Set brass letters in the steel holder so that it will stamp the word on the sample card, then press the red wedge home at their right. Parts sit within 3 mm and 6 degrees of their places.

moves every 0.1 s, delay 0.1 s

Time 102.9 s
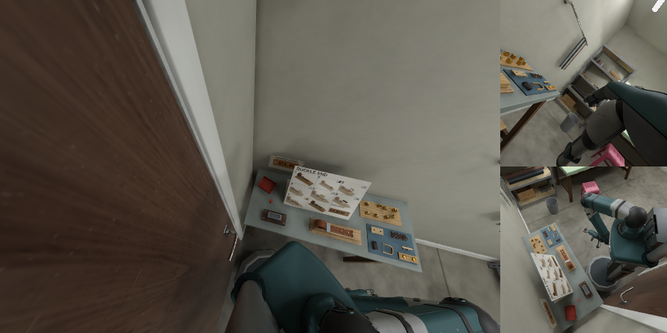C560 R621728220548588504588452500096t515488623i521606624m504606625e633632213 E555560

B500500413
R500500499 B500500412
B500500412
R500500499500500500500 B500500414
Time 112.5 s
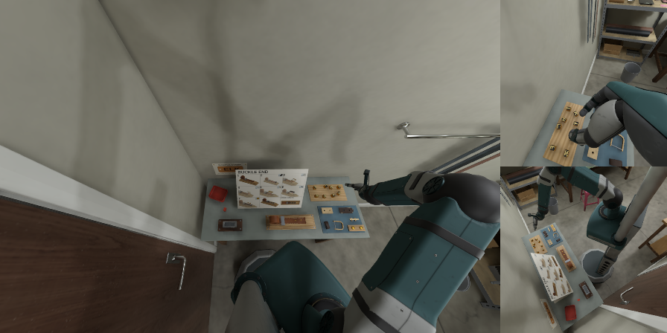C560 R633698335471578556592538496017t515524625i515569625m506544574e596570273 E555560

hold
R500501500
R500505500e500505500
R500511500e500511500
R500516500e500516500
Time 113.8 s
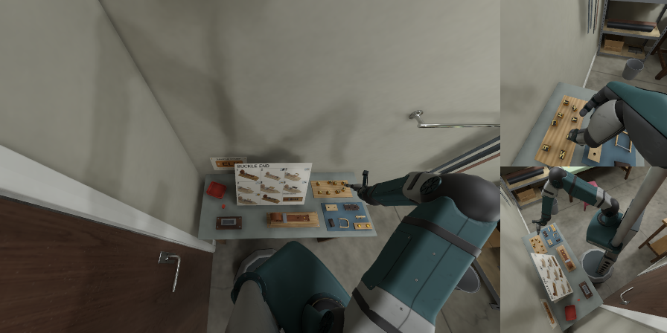C560 R633700335471578556592538496017t515524625i515569625m506544574e597571273 E555560

R500519500e500520500
R500519500e500519499
R500520500e500520500
R500520500e500520500
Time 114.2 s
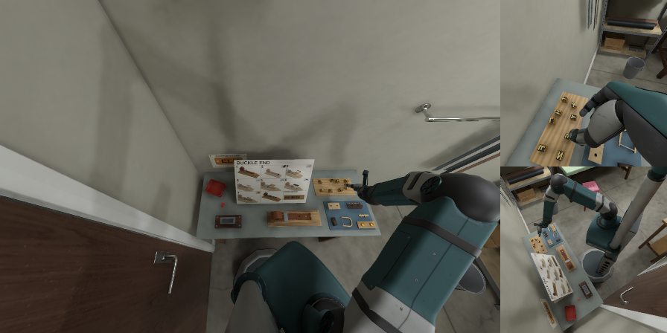C560 R633700335471578556592538496017t515524625i515569625m506544574e597571273 E555560

R500520500e500520500
R500520499e500520500
R500519499e500520500
R500520500e500520500
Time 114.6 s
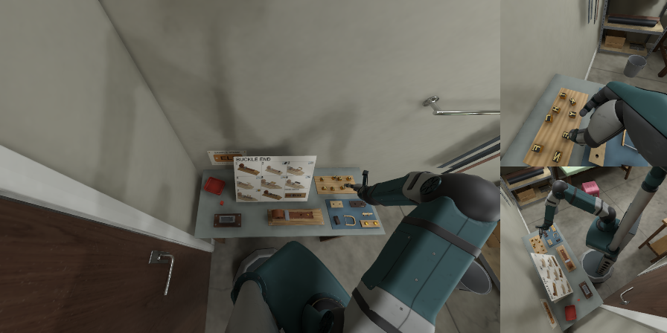C560 R633700335471578556593538496017t515524625i515569625m506544574e597571273 E555560

R500519500e500520500
R500520500e500521500
R501520500e500520499
R501517500e499518499
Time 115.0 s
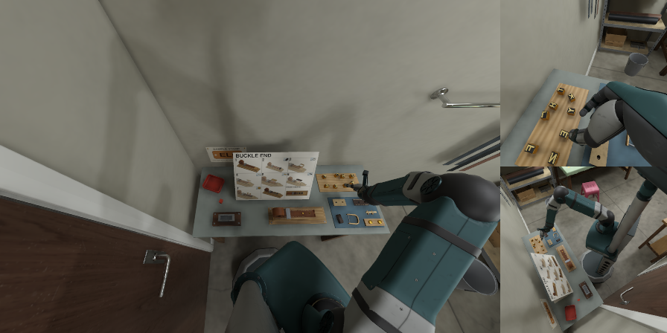C560 R633700335471578556592538496017t515524625i515569625m506544574e597571273 E555560

R500512500e498513498
R500506500
hold
hold
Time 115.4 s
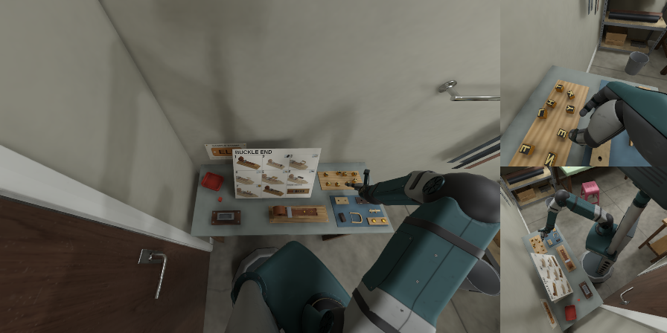C560 R633698335471578556593538496017t515524625i515569625m506544574e596570273 E555560

hold
hold
hold
R502499501499497498500
R504498503498494496500
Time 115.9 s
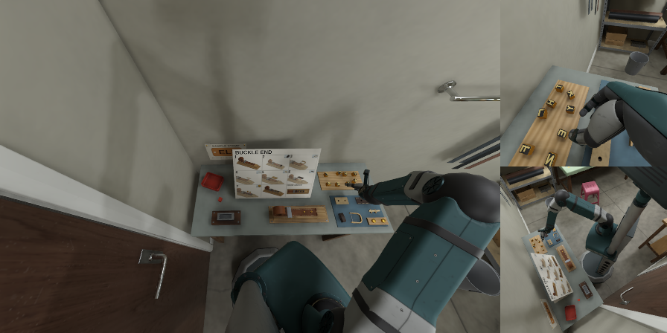C560 R633698335471578556593537496017t515524625i515569625m506544574e596570273 E555560

R508498506496489494500
R511500508495485491500
R514501511493480488500
R516503513492477486500
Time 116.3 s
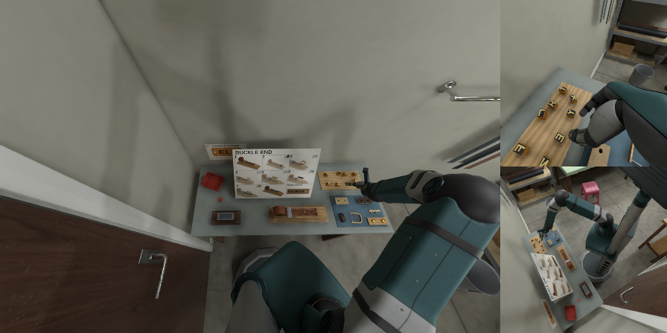C560 R637698338470584545595527511017t515524625i515569625m506544574e598572273 E555560

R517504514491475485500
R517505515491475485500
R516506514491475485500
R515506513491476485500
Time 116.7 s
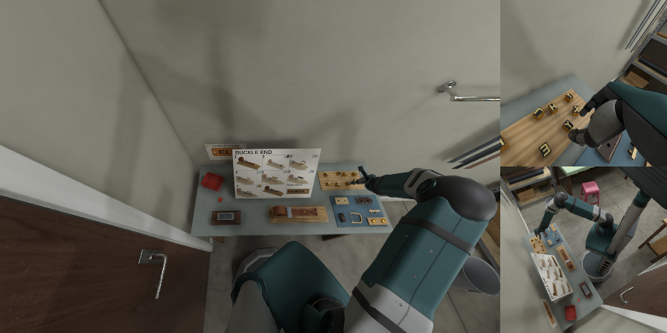C560 R644700343477595523589511543017t515524625i515569625m506544574e600578275 E555560

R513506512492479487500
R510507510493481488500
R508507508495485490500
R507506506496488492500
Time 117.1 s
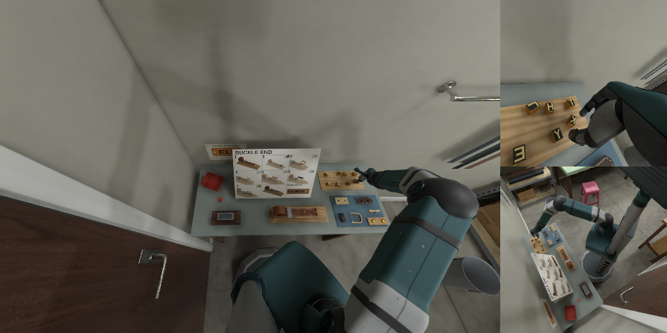C560 R650703347491599507573502568017t515524625i515569625m506544574e601584277 E555560

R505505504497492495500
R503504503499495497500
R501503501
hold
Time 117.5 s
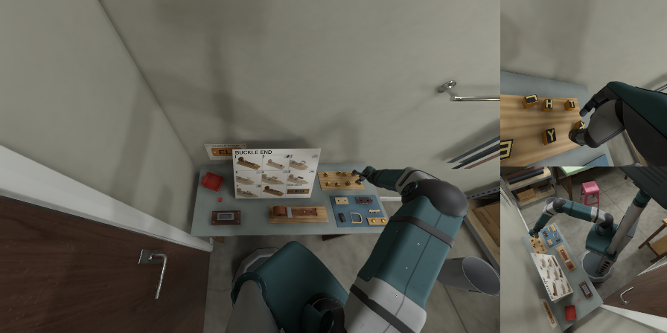C560 R652705349497600503566500575017t515524625i515569625m506544574e601587278 E555560

R500500500500500500500
hold
R501500500
R503502499499498499500
R506505499498496497500
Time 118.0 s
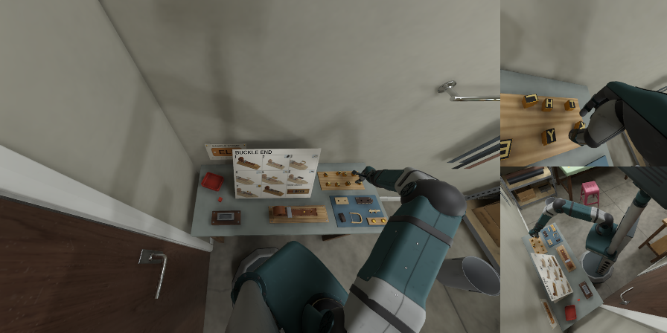C560 R652706349498600502565500576017t515524625i515569625m506544574e601587278 E555560

R510508500497494495500
R513511500496492494500
R513513500496492494500
R511512500497493495500
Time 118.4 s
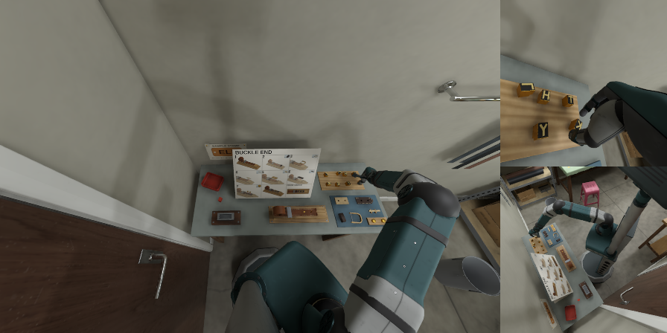C560 R658710349506600497556500583017t515524625i515569625m506544574e603593278 E555560

R507510500498496497500
R503508500499498498500
R501504500
hold
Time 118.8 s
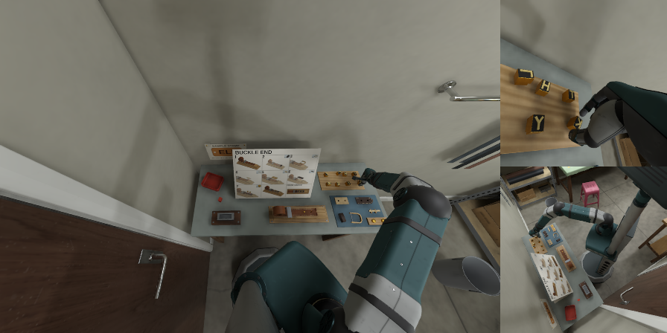C560 R660714349509599495553499585017t515524625i515569625m506544574e604597278 E555560

R500500500500500500500
hold
Rt500506500i500495500
hold
Rt500506500i500495500
Rt500505500i500495500
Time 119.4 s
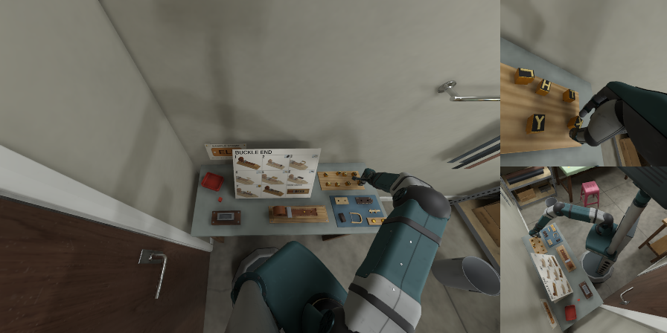C560 R660714349509599495553499585011t515529625i515565625m506544574e604597278 E555560

Rt500500499i500495500
Rt500503499i500497499
Rt500504499i500497499m500500498
Rt501506499i501497499m500500497
Rm500500497
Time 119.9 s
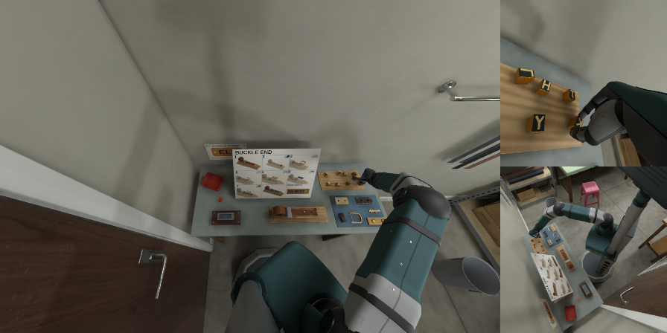C560 R660714349509599495553499585009t515529624i515563626m506544573e604597278 E555560

Rt500505499m500500497
hold
hold
R501501499501503502500
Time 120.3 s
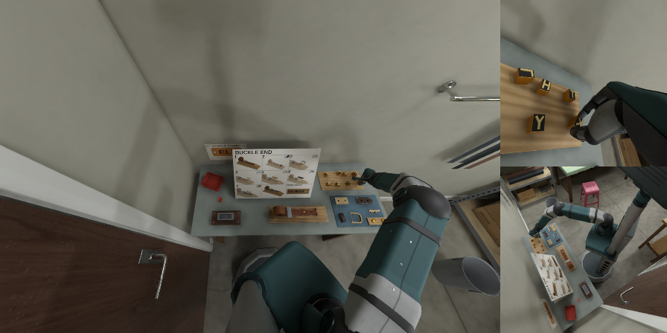C560 R660714349509599495553499585008t515530624i516563626m506544570e604597278 E555560

R501502499502507504500
R502501499505512507500
R502501498508517510500
R502502497511522511500
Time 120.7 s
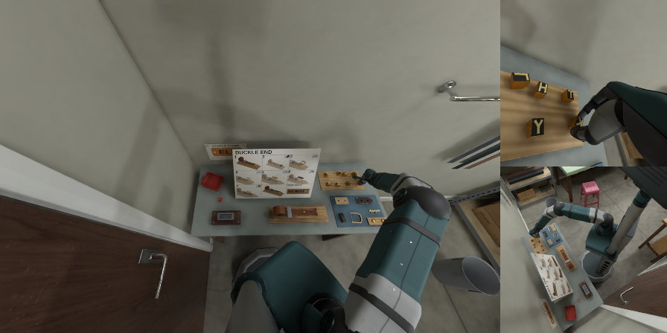C560 R660714349501600500563499577008t514530624i516563626m506544570e605597278 E555560

R502502497513523512500
R501502497514523511500
R501502496516523510500t502504499i500496499m500500499
R501503496517523509500
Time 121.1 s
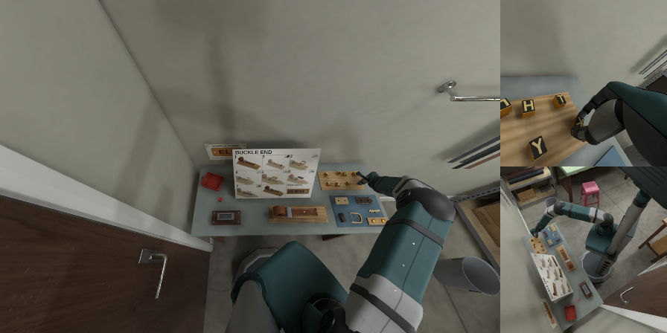C560 R660714348488597521586499552008t514530624i516563626m506544570e606597277 E555560

R500503496519522509500
R499503496521520507500
R499504495522519506500
R499504495522516504500
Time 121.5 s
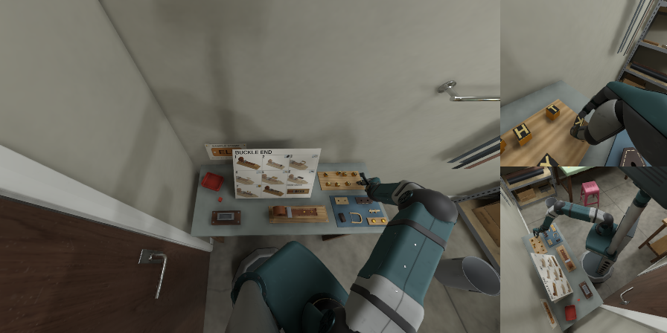C560 R660715348488585551597499523008t515530624i515563626m506544569e607598276 E555560

R499503496520513503500
R499503498516509502500
R499502499510505501500
R500500500500500499500
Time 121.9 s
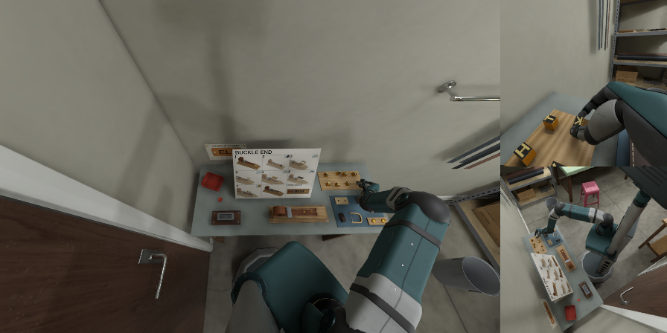C560 R660715348495569573600500506008t516530624i515563626m506544569e607603276 E555560

R501498501492496499500
R501495501492496499500
R500490501
R500485500
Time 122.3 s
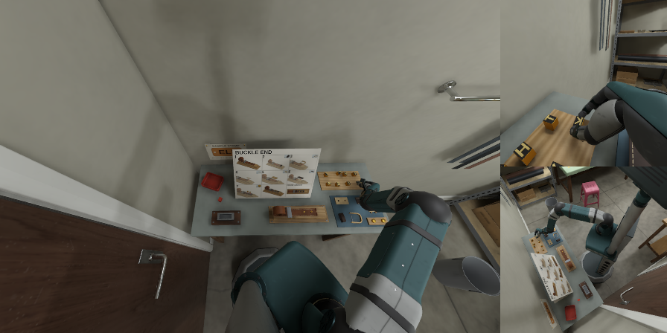C560 R660714347493574567599500510008t516530624i515563626m506544569e607599276 E555560

R499482500
R500483500
R500488500
R500493500
